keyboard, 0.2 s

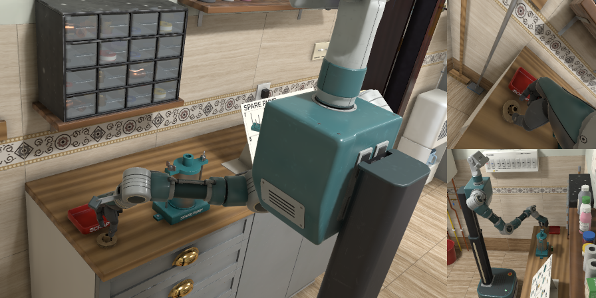R -195 823 1006, 0 100 1, -67 -1 74, 19, tips 15 23 124, 15 70 125, 6 43 74, -10 40 66, -22 39 59. Base. Camera 1721, 7 47 88, 99 -15 0

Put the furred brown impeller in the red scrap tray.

> d2 f8 s1 x1
